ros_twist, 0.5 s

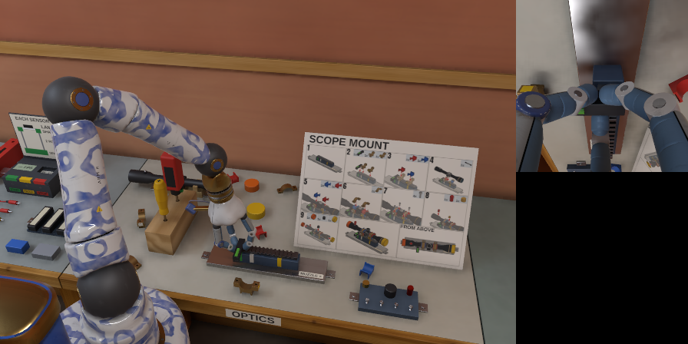R 380 -150 64, 0 -19 -98, 86 -50 10, 13, tips 0 -13 145, 8 2 144, -20 9 147. Base. Camera -489 -423 915, 80 20 -57, 22 -98 -3

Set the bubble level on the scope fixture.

twist: {linear: {x: -0.003, y: 0.000, z: -0.006}, angular: {x: 0.00, y: 0.00, z: 0.00}}
gripper: {position: 0.016}
thumb: {thumb_x: 0.000, thumb_y: -0.005, thumb_z: 0.002}
index: {index_x: 0.011, index_y: 0.002, index_z: 0.003}
middle: {middle_x: -0.022, middle_y: 0.008, middle_z: 0.007}
cmd_vel: {linear: {x: 0.000, y: 0.000}, angular: {z: 0.000}}
